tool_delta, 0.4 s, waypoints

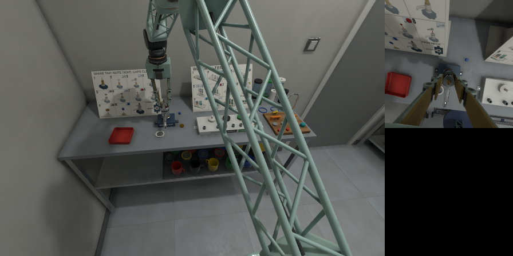R -168 568 823, 0 100 0, 99 0 10, 41. Camera 737, 0 69 72, 100 0 0

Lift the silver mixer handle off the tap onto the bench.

R500500500500500500459
